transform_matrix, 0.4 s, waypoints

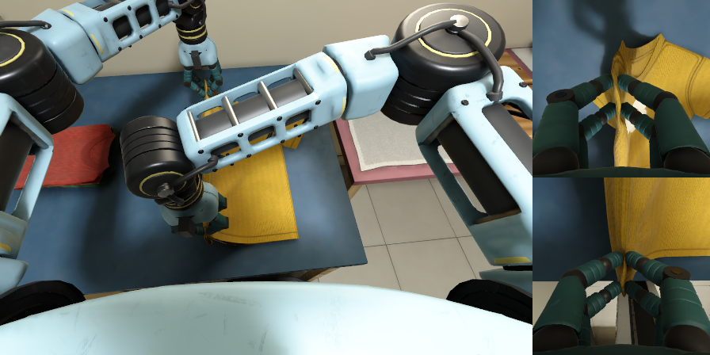R 257 117 874, 0 0 -100, 10 -100 0, 0, tips 19 -5 131, 19 11 131, -19 10 128, -19 -6 128. L 618 152 874, 0 0 -100, 9 -100 0, 0, tips 19 2 130, 19 -15 131, -19 -12 130, -19 5 130. Base. Head 0 62. Camera 119 1 1308, 47 0 -88, 0 -100 0
right matrix: 0.995 0.097 0.003 0.257 0.097 -0.995 0.004 0.117 0.003 -0.004 -1.000 0.874; gripper: 0.000; thumb: 0.019 -0.005 0.131; index: 0.019 0.011 0.131; middle: -0.019 0.010 0.128; ring: -0.019 -0.006 0.128
left matrix: 0.996 0.092 -0.001 0.618 0.092 -0.996 -0.003 0.152 -0.001 0.003 -1.000 0.874; gripper: 0.000; thumb: 0.019 0.002 0.130; index: 0.019 -0.015 0.131; middle: -0.019 -0.012 0.130; ring: -0.019 0.005 0.130
base: 0.000 0.000 0.000
head: -0.002 1.077

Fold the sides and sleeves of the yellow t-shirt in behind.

right matrix: 0.995 0.097 0.001 0.258 0.097 -0.995 0.000 0.108 0.000 0.000 -1.000 0.886; thumb: 0.019 0.027 0.107; index: 0.019 -0.034 0.093; middle: -0.019 -0.027 0.100; ring: -0.019 0.029 0.098
left matrix: 0.996 0.092 -0.001 0.618 0.092 -0.996 -0.004 0.143 -0.001 0.004 -1.000 0.887; thumb: 0.019 -0.028 0.107; index: 0.019 0.030 0.096; middle: -0.019 0.029 0.097; ring: -0.019 -0.034 0.094
base: 0.000 0.000 -0.001
